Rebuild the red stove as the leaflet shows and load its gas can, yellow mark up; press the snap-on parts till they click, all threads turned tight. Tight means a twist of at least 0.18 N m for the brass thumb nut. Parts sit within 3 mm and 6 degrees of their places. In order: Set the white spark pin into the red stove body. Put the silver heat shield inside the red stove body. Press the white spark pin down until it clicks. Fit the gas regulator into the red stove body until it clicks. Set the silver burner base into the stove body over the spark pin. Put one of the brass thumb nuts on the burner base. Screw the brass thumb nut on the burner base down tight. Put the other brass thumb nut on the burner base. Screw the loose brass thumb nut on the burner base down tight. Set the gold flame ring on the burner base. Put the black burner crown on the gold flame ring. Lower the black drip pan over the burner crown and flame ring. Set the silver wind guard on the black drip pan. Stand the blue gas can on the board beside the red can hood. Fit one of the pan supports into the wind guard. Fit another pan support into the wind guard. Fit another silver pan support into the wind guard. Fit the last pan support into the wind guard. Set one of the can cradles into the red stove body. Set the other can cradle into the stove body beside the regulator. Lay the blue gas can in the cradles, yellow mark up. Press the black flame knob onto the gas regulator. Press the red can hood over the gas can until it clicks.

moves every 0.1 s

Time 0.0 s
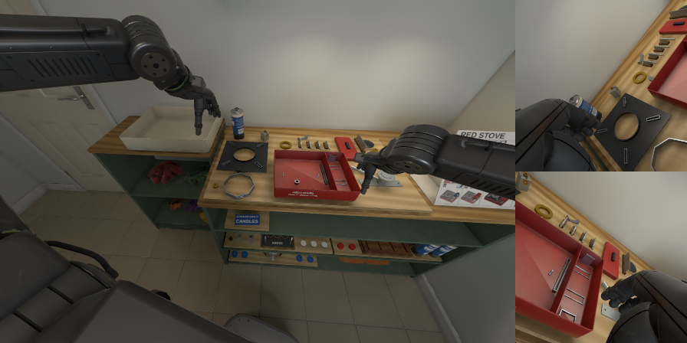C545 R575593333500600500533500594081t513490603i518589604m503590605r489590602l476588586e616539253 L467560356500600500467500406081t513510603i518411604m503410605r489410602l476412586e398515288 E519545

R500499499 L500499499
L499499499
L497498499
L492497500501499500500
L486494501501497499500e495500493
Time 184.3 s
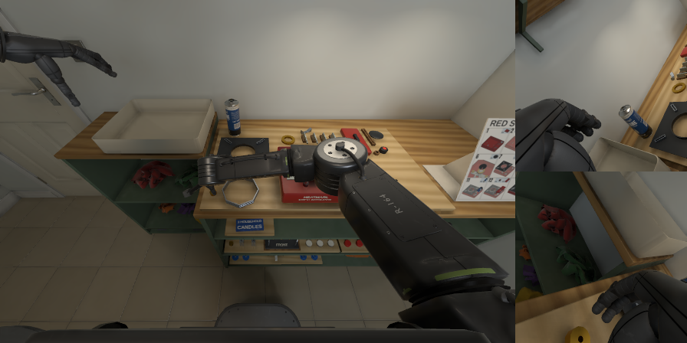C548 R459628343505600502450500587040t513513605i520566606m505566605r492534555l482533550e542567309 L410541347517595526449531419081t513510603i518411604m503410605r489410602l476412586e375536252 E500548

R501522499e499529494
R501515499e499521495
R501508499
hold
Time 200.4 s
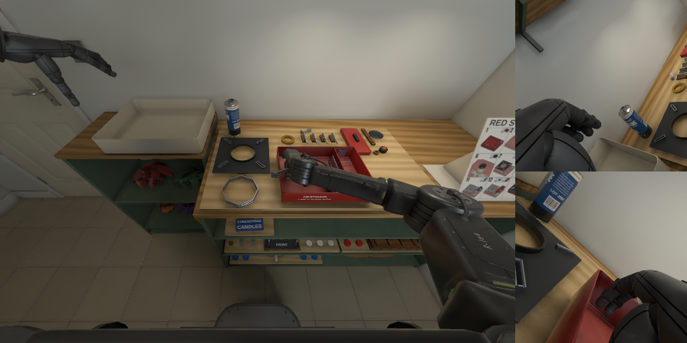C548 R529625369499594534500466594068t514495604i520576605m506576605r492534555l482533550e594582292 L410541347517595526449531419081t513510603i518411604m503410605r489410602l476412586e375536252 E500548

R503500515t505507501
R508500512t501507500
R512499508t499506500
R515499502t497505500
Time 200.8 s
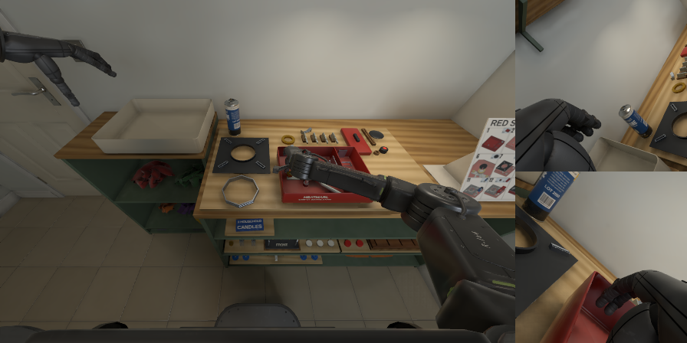C548 R531625373498594534501466594060t519503604i520576605m506576605r492534555l482533550e593582292 L410541347517595526449531419081t513510603i518411604m503410605r489410602l476412586e375536252 E500548

R516499496t495503500
R513500490t493501500e512496493
R510500486t492497500
R505500483t491494500
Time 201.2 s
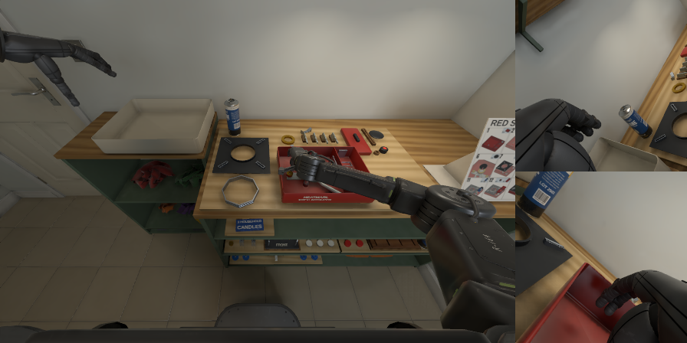C548 R535625371498594534501466594050t514513604i520576605m506576605r492534555l482533550e597581290 L410541347517595526449531419081t513510603i518411604m503410605r489410602l476412586e375536251 E500548

R499501481t493491500
R493501480t496488500
R489501481t500486500
R490501486t505486500
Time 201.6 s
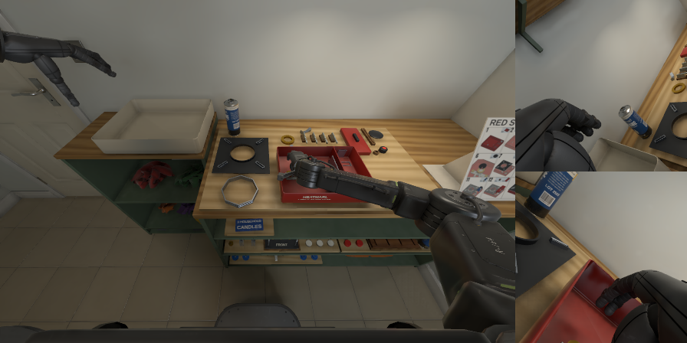C548 R532625365498594534500466594060t506503604i520576605m506576605r492534555l482533550e598582289 L410541347516595526449531419081t513510603i518411604m503410605r489410602l476412586e374537252 E500548

R493500492t507491500
Rt505500500
Rt503504500
hold
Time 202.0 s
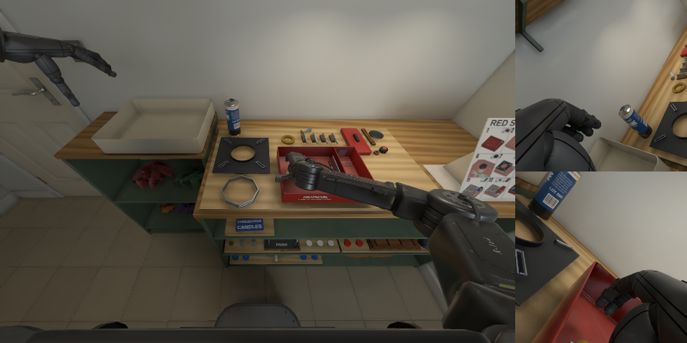C548 R532626364498594534500466594062t512501604i520576605m506576605r492534555l482533550e598582289 L410541347517595526449531419081t513510603i518411604m503410605r489410602l476412586e375536252 E500548

hold
R496500504t500501500
R491500509
R490500514
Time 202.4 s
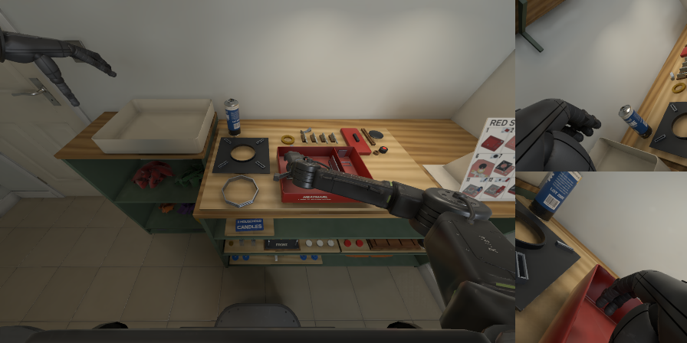C548 R530626366498594534500466594061t513502604i520576605m506576605r492534555l482533550e596583290 L410541347516595526449531419081t513510603i518411604m503410605r489410602l476412586e374536252 E500548

R493499515
R499499517t500504501
R504500516t499505501
R510500513t498506501e499495503
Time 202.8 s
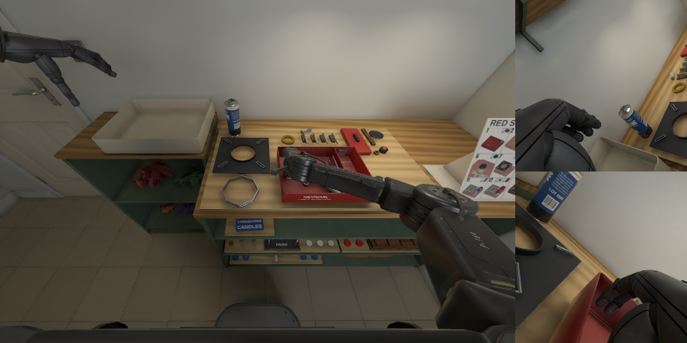C548 R529626372498594534500466594062t515501605i520576605m506576605r492534555l482533550e593583293 L410541347517595526449531419081t513510603i518411604m503410605r489410602l476412586e375536252 E500548

R514500509t497506500
R516499503t496505500
R516499497t495502500
R514500490t494499500
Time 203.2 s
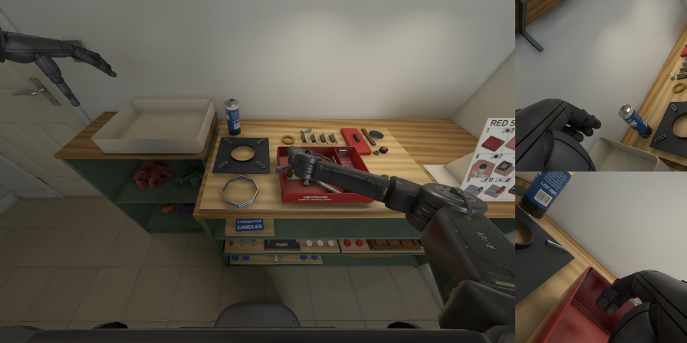C548 R533626373498594534501466594054t513509605i520576605m506576605r492534555l482533550e595581292 L410541347517595526449531419081t513510603i518411604m503410605r489410602l476412586e375536252 E500548

R510500486t496497499
R505500483t496494499
R499500482t498491499
R493500484t500488499
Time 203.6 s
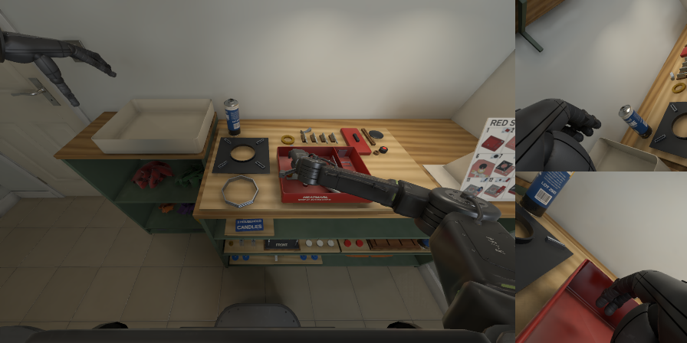C548 R534626368498594534501466594052t507511604i520576605m506576605r492534555l482533550e598581289 L410541347516595526449531419081t513510603i518411604m503410605r489410602l476412586e374536252 E500548

R488501488t503487500
R485501494t506488500
R484500501t509492500
R487500508t510498500
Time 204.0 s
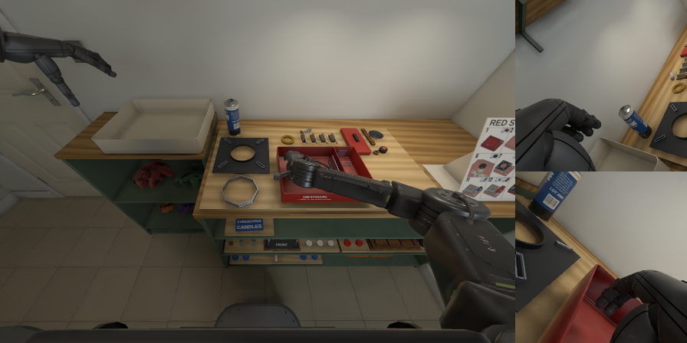C548 R530626367498594534500466594066t509497604i520576605m506576605r492534555l482533550e596583290 L410541347516595526449531419081t513510603i518411604m503410605r489410602l476412586e374536252 E500548

R492499512t507501500
R498499514t504504501e491497508
R504499514t500505501e495495506
R509500512t498505501
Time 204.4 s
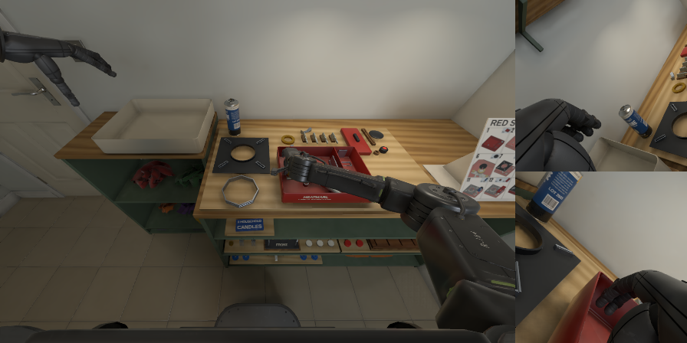C548 R529626372498594534500466594064t517499604i520576605m506576605r492534555l482533550e593582293 L410541347517595526449531419081t513510603i518411604m503410605r489410602l476412586e375536252 E500548

R513499508t496505500
R515499503t494505500
R516500497t492504500
R514500490t491501500
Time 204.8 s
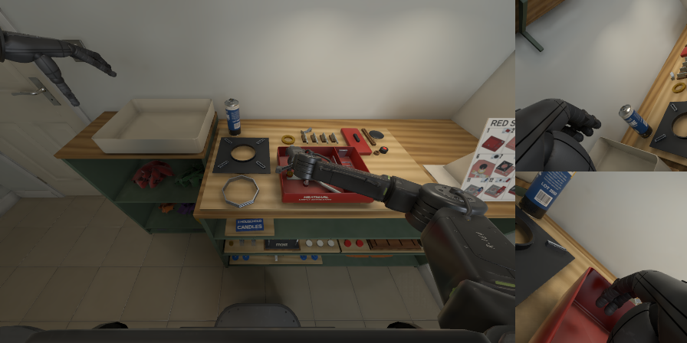C548 R533626373498594534501466594055t516508605i520576605m506576605r492534555l482533550e595581292 L410541347517595526449531419081t513510603i518411604m503410605r489410602l476412586e375536252 E500548

R511500485t492498500
R505500483t493494499
R499501481t496491499
R493501481t499489499
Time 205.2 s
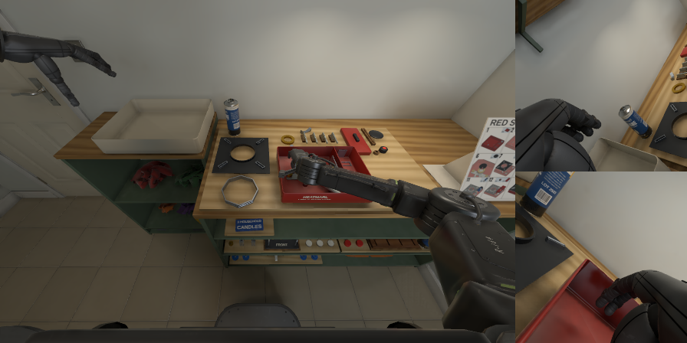C548 R534626368498594534501466594053t506510604i520576605m506576605r492534555l482533550e598582289 L410541347516595526449531419081t513510603i518411604m503410605r489410602l476412586e374536252 E500548

R490501481t502488500
R491500486t506489500
Rt507494500
Rt504501500
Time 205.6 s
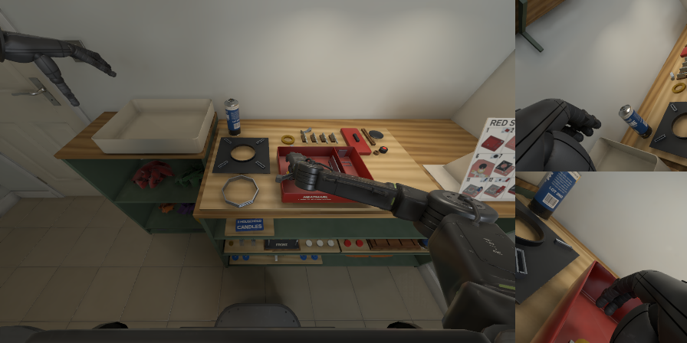C548 R532626364499594534500466594065t511498604i520576605m506576605r492534555l482533550e598583289 L410541347517595526449531419081t513510603i518411604m503410605r489410602l476412586e375536252 E500548

R500500499t502504501
Rt501505501
hold
R498499502
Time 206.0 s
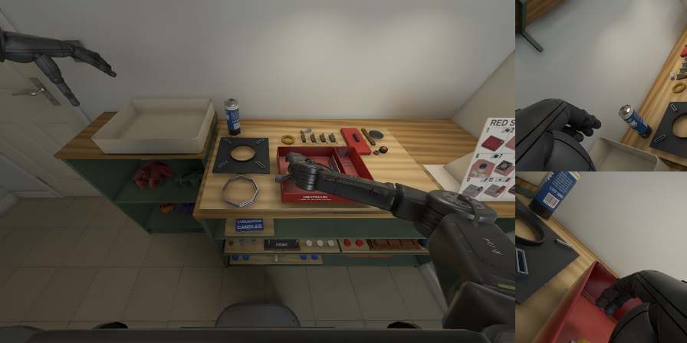C548 R531626364498594534500466594060t512503605i520576605m506576605r492534555l482533550e598583289 L410541347516595526449531419081t513510603i518411604m503410605r489410602l476412586e374536252 E500548

R493499507
R490499512
R491500515e487497511
R496499516
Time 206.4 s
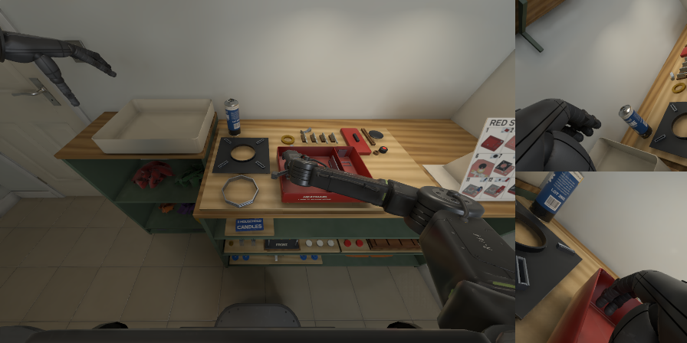C548 R528626368498594534500466594065t513498604i520576605m506576605r492534555l482533550e594583292 L410541347516595526449531419081t513510603i518411604m503410605r489410602l476412586e375536252 E500548

R502500516t501506500
R507499515t499507500
R512499511t498507500
R515499506t496504500
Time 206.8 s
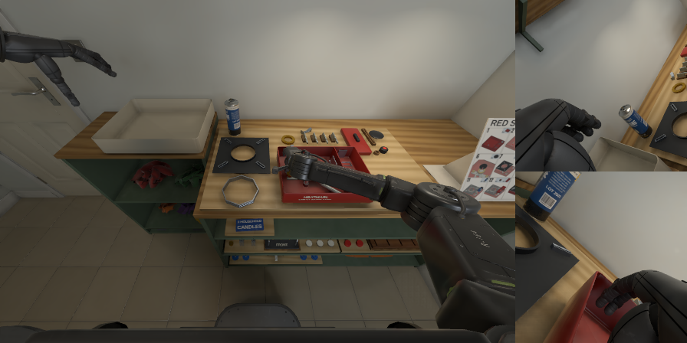C548 R530626373498594534501466594057t516506604i520576605m506576605r492534555l482533550e593582293 L410541347517595526449531419081t513510603i518411604m503410605r489410602l476412586e375536252 E500548

R516500499
R514500493t496500500
R511500487t497498500
R507500484t496495500
